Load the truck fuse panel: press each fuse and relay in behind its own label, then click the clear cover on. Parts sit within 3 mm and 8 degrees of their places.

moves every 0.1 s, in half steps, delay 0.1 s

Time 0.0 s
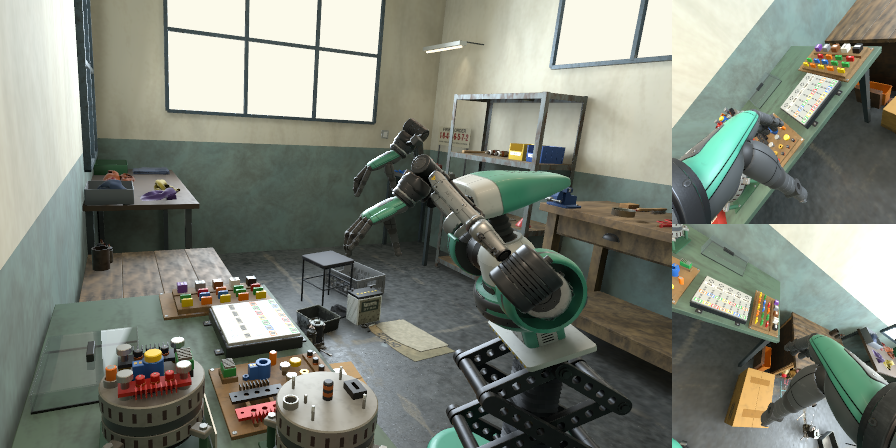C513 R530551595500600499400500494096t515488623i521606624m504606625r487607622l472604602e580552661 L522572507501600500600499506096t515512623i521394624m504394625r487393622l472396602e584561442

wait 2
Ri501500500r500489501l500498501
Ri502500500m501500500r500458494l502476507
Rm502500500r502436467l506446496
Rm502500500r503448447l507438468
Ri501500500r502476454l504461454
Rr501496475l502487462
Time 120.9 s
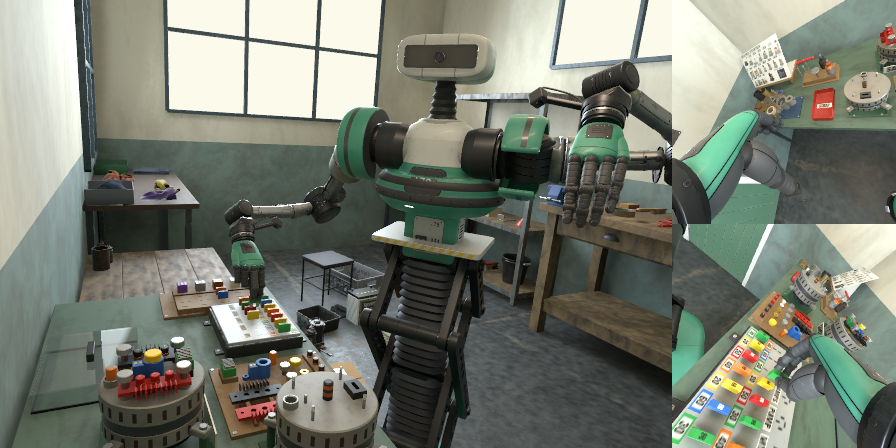C513 R450610522501600494541494409002t514539624i524555625m506556625r490542556l478542551e489565610 L589526419501600500549499587096t515512623i521394624m504394625r487393622l472396602e673506475

R509534475
R503532492
R500518500
R500506500
R500502500
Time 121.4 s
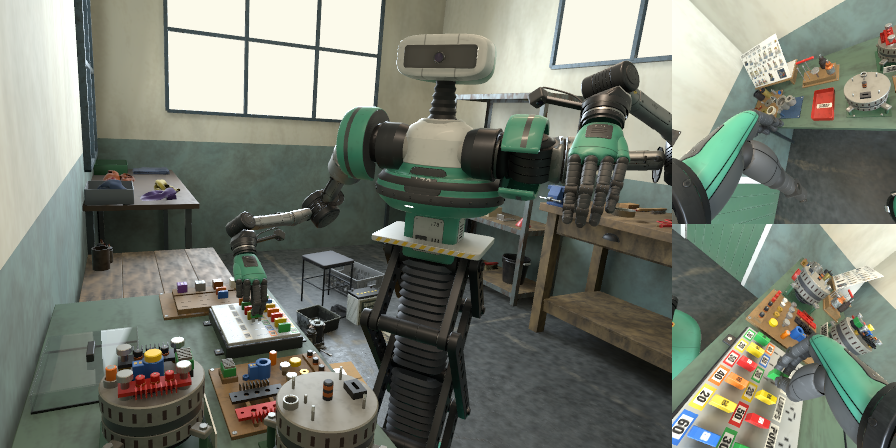C513 R451617517501600493541493409002t514539624i524555625m506556625r490543556l478542551e488568606 L589526419501600500549499587096t515512623i521394624m504394625r487393622l472396602e673506475

hold
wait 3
R499500501500502500500
R499502501500508500500
R499504501500510500500
R500508500
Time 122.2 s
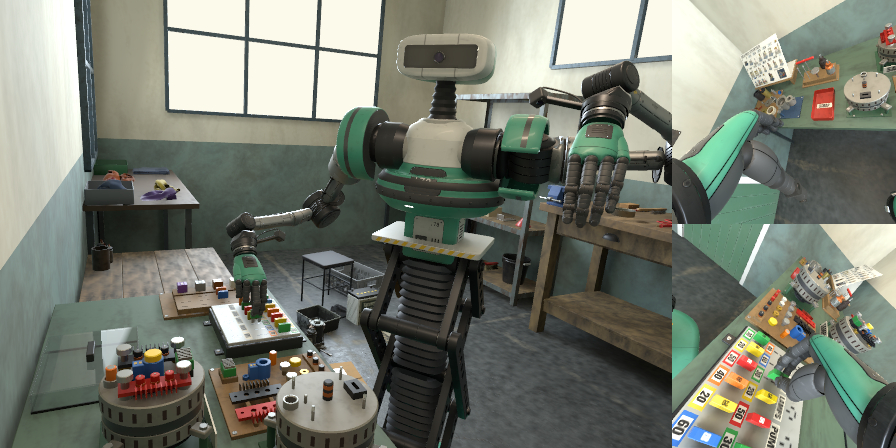C513 R451617517501600493539493408002t514539624i524555625m506556625r490543556l478542551e489568606 L589526419501600500549499587096t515512623i521394624m504394625r487393622l472396602e673506475

R500510500
R500510500
R500508500
hold
hold
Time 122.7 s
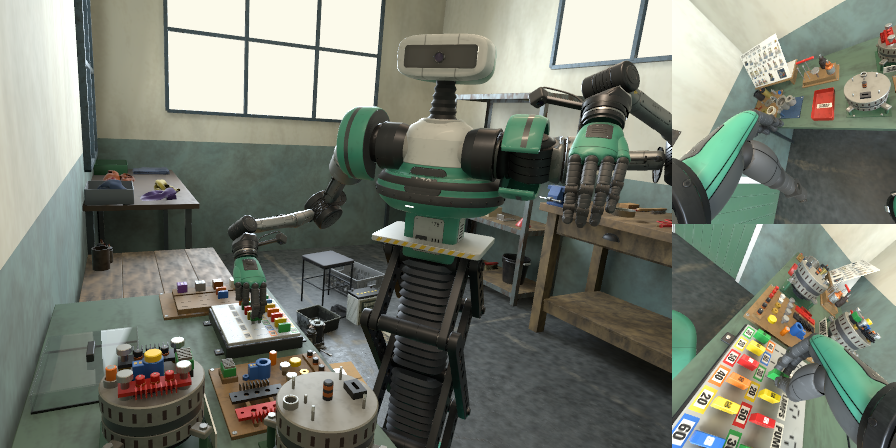C513 R451619517501600493536493407002t515539624i524555625m506556625r490543556l478542551e490569606 L589526419501600500549499587096t515512623i521394624m504394625r487393622l472396602e673506475

hold
R500510500t511550462i493470482m498474482
R500514500t511551461m498473482
R500518500i493469482
R500520500i493469481
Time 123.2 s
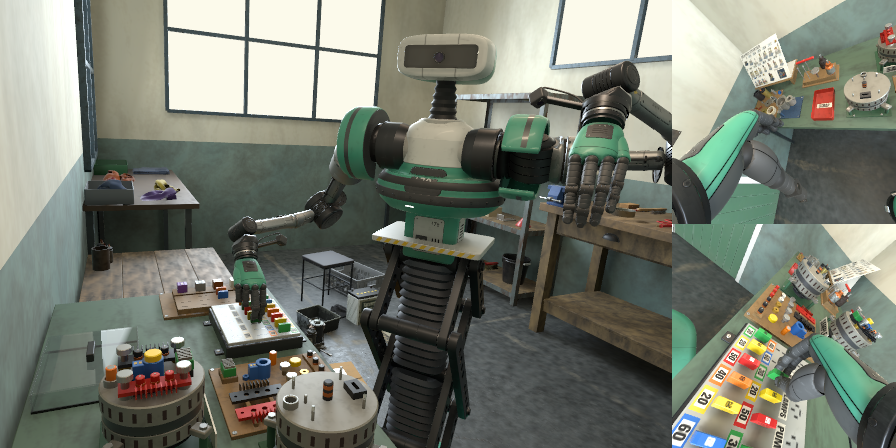C513 R451620517501600493536493407002t515539623i524555625m506556625r490543556l478542551e490569606 L589526419501600500549499587096t515512623i521394624m504394625r487393622l472396602e673506475

R500524500
R500526500
Rt510551460i493470482
hold
R499518499500500500500
hold
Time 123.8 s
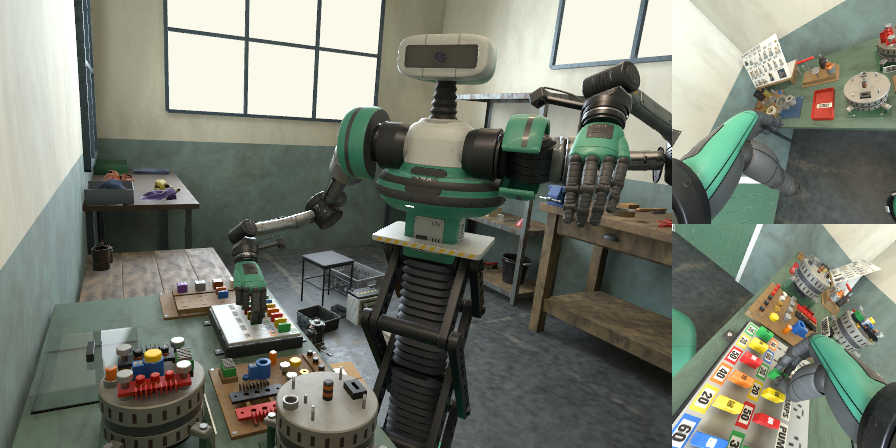C513 R451622517500600492536493407002t514539623i524555625m506556624r490543556l478542551e490569606 L589526419501600500549500587096t515512623i521394624m504394625r487393622l472396602e673506475

hold
R499508499
R500502500t507542473i495477488m499479487
R499500499t502516494i498492497m500492497
Rt500499500i500501500m501500500
